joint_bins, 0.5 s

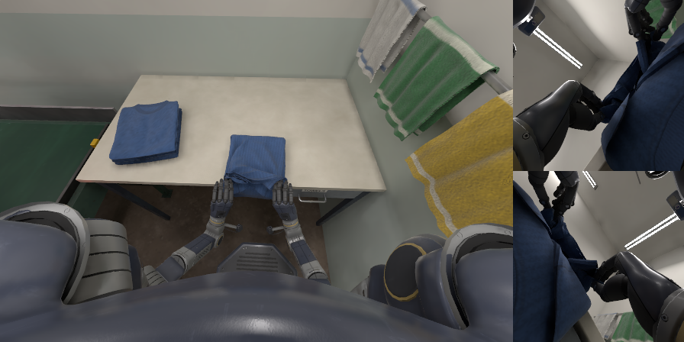R joints 27 -13 -29 51 -22 92 -31, 389 -75 842, 98 2 17, -16 50 85, 0, tips 16 44 122, 22 59 126, 4 58 126, -13 52 122, -28 54 109. L joints -60 -12 27 46 15 99 -38, 387 131 840, 98 1 20, 18 40 -90, 0, tips 15 -43 123, 21 -58 126, 4 -57 125, -13 -56 122, -28 -58 109. Torso joints 604. Base. Head 3 60. Camera 98 4 1448, 50 2 -87, 5 -100 0

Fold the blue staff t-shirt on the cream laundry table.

128 128 128 128 128 128 128 0 128 128 128 128 128 128 128 128 128 128 128 128 128 128 128 127 139 140 111 120 144 141 60 128 134 128 128 122 128 128 122 128 128 123 128 128 120 128 128 128 128 128 128 128
